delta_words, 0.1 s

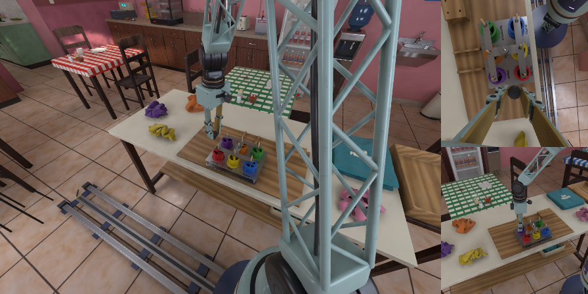R -32 523 640, -2 100 1, -69 0 -72, 36. Base. Head -22 44. Camera 700, 0 70 71, 100 0 0

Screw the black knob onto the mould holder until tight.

R right 30 up 11 near 12 tipnear 1 ccw 9 tipright 1 close 10 B500500500 E501500
